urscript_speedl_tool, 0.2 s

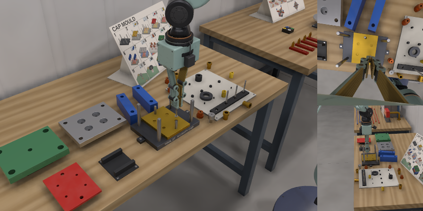R 69 665 923, 1 100 0, 75 -1 66, 4. Camera 780, 0 60 80, 100 0 0

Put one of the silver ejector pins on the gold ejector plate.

speedl(in_tool([-0.001, -0.005, 0.044, 0.00, 0.00, 0.00]), a=5)
rq_move(255)
